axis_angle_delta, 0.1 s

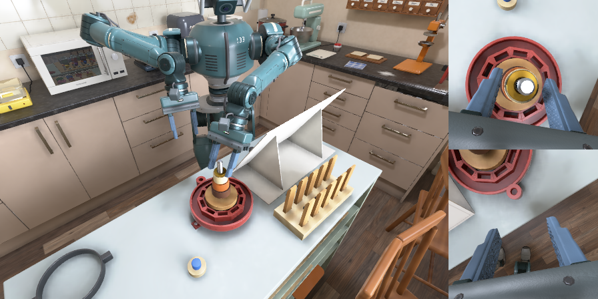R 484 -198 203, 30 6 -95, 18 -98 0, 55. L 641 -112 174, 35 -36 -86, -70 -71 0, 49. Base. Camera 1104 -171 617, -77 12 -63, 17 99 -2

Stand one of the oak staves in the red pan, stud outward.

right position: 0.0 0.0 0.0
left position: 0.0 0.1 0.2; rotation: 0.74 0.66 -0.10 0.1; gripper: 5.0
base: 0.0 0.0 0.0
